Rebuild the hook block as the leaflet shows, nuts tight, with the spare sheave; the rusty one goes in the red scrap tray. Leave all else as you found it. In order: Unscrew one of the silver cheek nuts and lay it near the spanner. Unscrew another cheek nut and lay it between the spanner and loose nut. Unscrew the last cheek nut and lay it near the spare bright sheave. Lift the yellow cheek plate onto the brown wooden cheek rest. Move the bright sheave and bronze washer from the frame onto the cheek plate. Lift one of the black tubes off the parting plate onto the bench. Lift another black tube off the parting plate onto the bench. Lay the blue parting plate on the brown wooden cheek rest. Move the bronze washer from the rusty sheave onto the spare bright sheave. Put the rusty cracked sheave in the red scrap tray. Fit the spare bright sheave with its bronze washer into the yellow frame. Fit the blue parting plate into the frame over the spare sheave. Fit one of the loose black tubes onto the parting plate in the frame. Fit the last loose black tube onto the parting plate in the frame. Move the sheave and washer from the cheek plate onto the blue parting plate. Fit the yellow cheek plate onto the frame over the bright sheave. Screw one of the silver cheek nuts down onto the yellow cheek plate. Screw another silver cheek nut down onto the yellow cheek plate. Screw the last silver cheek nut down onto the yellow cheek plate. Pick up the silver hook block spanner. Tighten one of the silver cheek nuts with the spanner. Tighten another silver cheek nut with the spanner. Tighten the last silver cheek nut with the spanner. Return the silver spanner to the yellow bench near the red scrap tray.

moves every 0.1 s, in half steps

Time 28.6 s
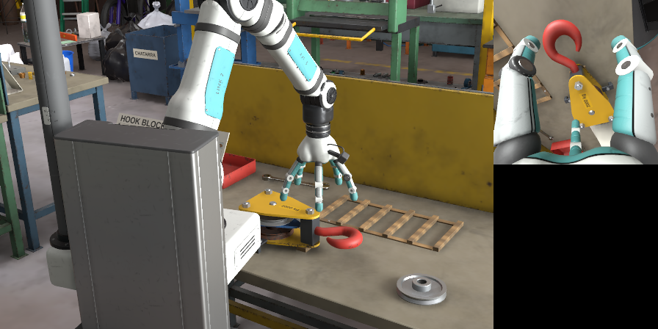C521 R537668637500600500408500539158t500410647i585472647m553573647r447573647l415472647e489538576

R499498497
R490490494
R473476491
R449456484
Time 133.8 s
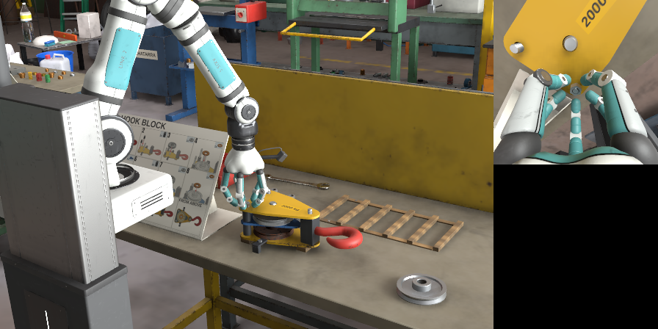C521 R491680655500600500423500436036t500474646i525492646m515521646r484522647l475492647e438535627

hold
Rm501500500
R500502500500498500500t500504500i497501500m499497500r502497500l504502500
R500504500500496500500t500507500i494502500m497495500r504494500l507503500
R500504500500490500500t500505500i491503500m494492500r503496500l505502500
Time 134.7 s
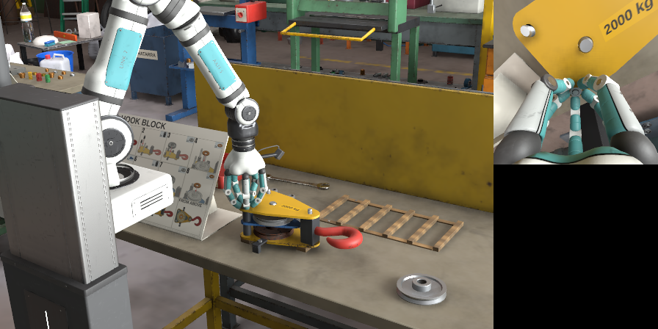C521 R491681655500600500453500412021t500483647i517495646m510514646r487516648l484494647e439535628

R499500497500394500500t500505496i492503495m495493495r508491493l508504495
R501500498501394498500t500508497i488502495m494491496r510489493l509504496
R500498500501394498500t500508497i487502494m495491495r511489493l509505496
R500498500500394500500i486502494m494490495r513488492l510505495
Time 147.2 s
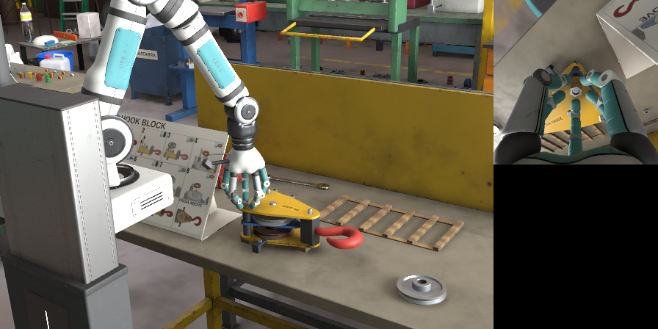C521 R491680655500600500566500575037t500474646i525492646m515521647r484522646l475492646e438535627

R498500499500606500500
R498500499500604500500
R499498497502604501500
R501498498502606501500
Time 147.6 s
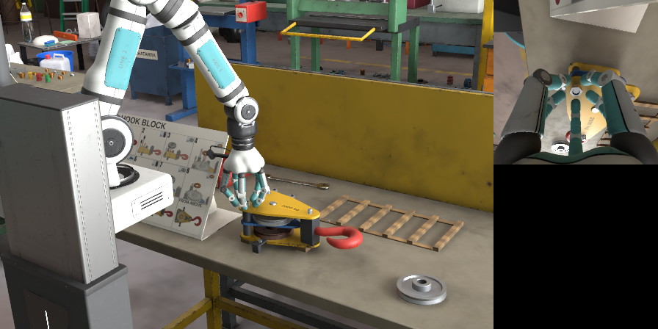C521 R491680655500600500600500507037t500474646i525492646m515521647r484522646l475492646e438535627

R501500498500606500500
R498500499500606500500
R498498499500606500500
R498498499500606500500
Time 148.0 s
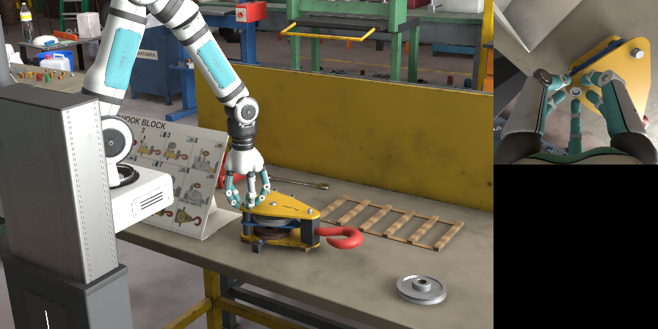C521 R491680655500600500575500434037t500474646i525492646m515521647r484522646l475492646e438535628

R501498498500604500500
R501500498500604500500
R501500498500606500500
R498498499500606500500
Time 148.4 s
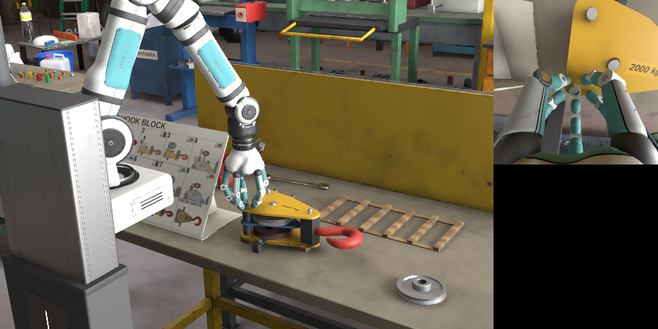C521 R491680655500600500516500401037t500474646i525492646m515521647r484522646l475492646e438535628

R498498499500606500500
R498500499500606500500
R501500498500604500500
R501498498500578500500
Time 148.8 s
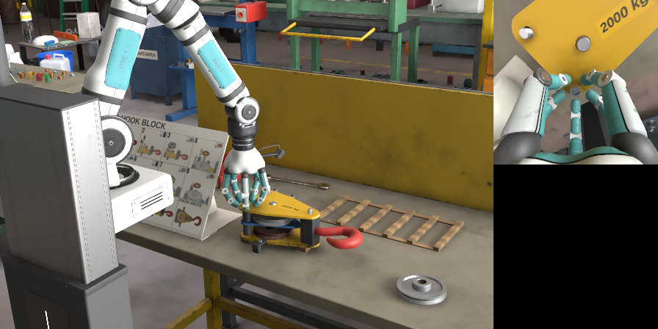C521 R491680655500600500434500425037t500474646i525492646m515521647r484522646l475492646e438535628

R498498499501536498500
hold
R499500497500500500500
Rr500501500
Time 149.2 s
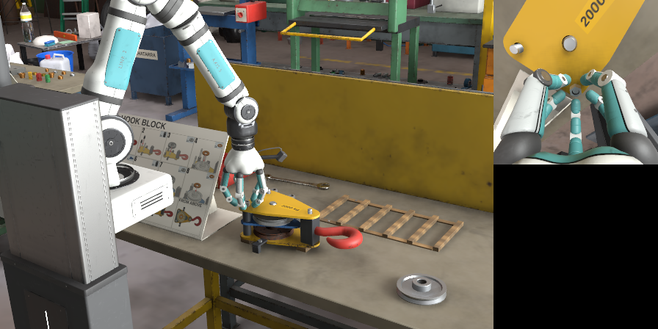C521 R491680655500600500423500436037t500474646i525492646m515521647r484522646l475492646e438535628

R501500498500498500500t500504500i497501500m498497500r502498500l503501500
R500500500500496500500t500507500i493502500m496494500r504495500l506502500
R498500499500492500500t500507500i491503500m497496500r505492500l509503500
R498500499500486500500t500505500i495502500m497495500r502497500l504502500
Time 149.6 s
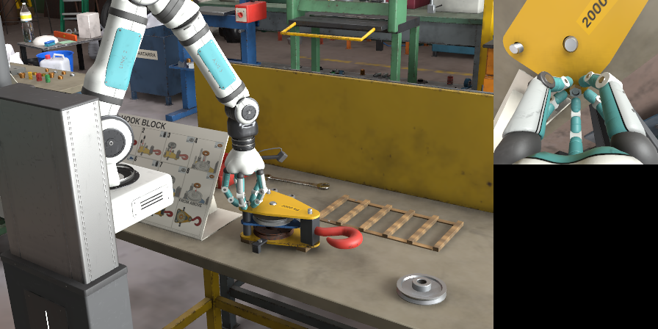C521 R491681655500600500425500434027t500480647i520493647m513517647r487518646l479493647e438535628

R499500497500460500500t500504500i496502500m497496500r503496500l505502500
R501500498500424500500t500501499i498501499m498498499r501499499l502501499
R501498498500402500500t500505498i492503496m495494496r505493497l508502497
R498498499500396500500t500510495i486504492m492489492r508488493l514505492
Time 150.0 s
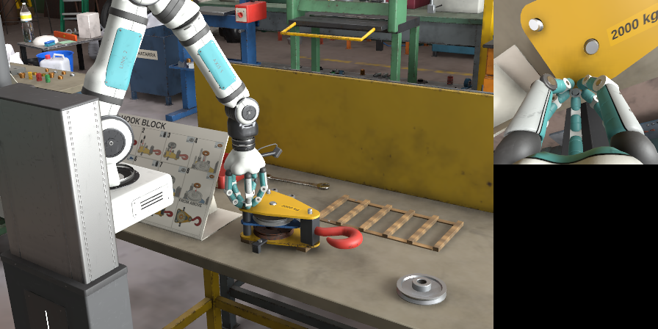C521 R491681655500600500465500407019t500483646i515495646m510514646r490514646l483494646e439535628

R498498499500394500500t500513493i483505490m490486490r510486490l518506489
R499498497500394500500r509488491l516506490
R499498497500394500500m492488492l516504491
R499496497500394500500r508488492
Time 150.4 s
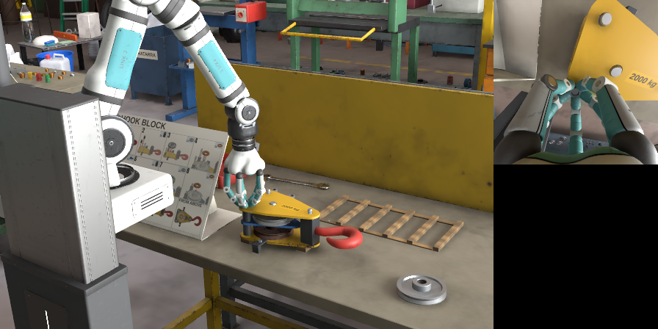C521 R491681655500600500541500409015t500484646i514496645m508512645r491512645l484495646e439535628

R499496497500394500500i485504491m492489492
R499498497500394500500
R499496497500396500500
R499496497500396500500
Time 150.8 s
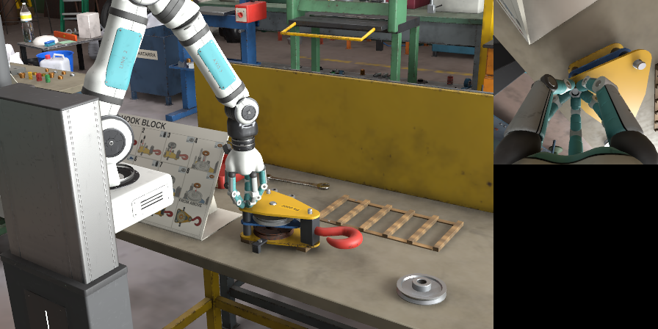C521 R491681656500600500593500465015t500484646i514496645m508512645r491512645l484495646e439535628

R499498497500394500500
R499496497500394500500
R499496497500394500500
R500498496500394500500i484503491l516503491
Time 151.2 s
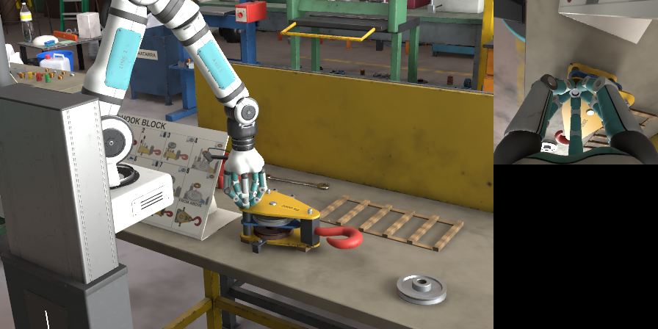C521 R491681656500600500591500541015t500484646i514496645m508512645r491512645l484495646e438535628

R500496496500394500500
R501496498500394500500
R501498498500394500500
R502498497500394500500
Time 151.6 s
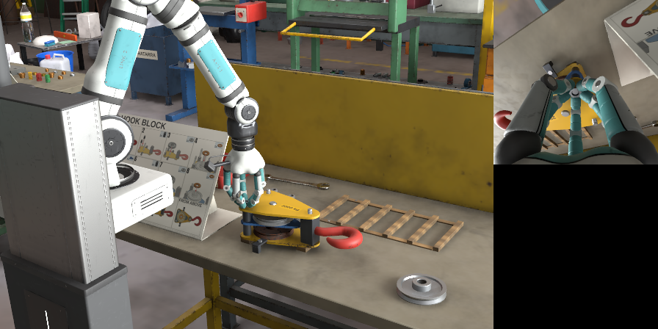C521 R491681655500600500535500594015t500484646i514496645m508512645r491512645l484495646e439535628

R501496498500396500500
R501496498501396498500
R501498498501394498500
R501498498500394500500i484502491l516502491
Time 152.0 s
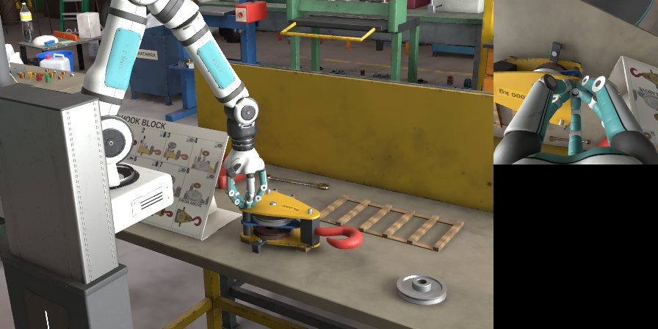C521 R491681655500600500459500591015t500484646i514496645m508512645r491512645l484495646e438535628

R501496498500394500500
R501498498500394500500
R501498498500394500500
R501496498500394500500
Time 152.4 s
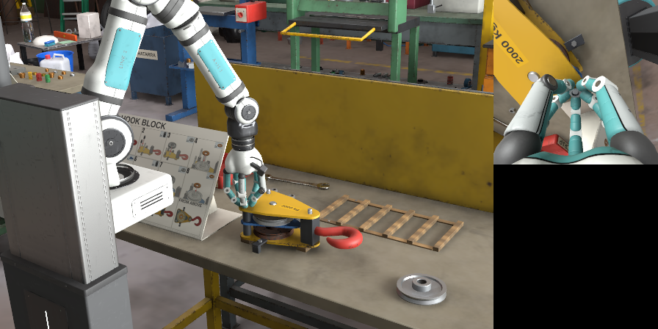C521 R491681655500600500406500535015t500484646i514496645m508512645r491512645l484495646e438535628

R501498498500394500500
R500498500501408498500
R500498500501448498500
R500498500500482500500
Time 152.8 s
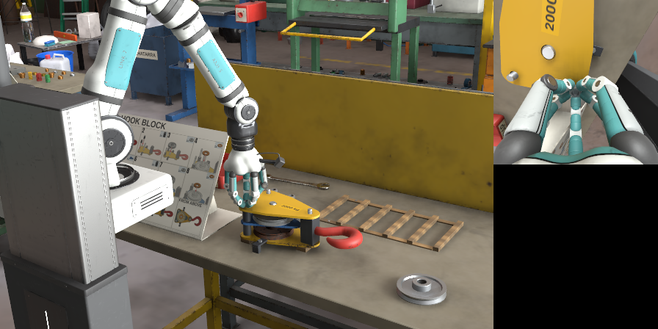C521 R491681655500600500403500474015t500484646i514496645m508512645r491512645l484495646e438535628

Rt500512493m493489493l517501491
hold
Rt500508495i489501494m495493495r505492495l511501494
R500496500502504501500t500502499i497500499m499498499r501498499l503501499
R500496500502508501500t500499500i501500500m500501500r500501500l499500500
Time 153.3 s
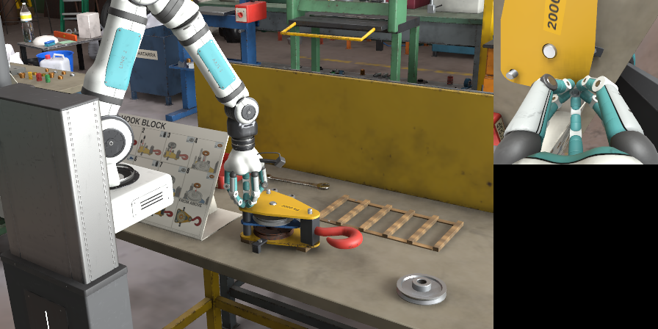C521 R491680655500600500404500473016t500483646i515496646m509512645r491513645l484495646e438535628

R500496500500514500500
R498496499500528500500t500499499i500500499m500500499r499500499l499500499
R499498497500562500500i500500499m500500499r499500499
R499498497500592500500t500496500i503499500m502503500r497502500l497499500
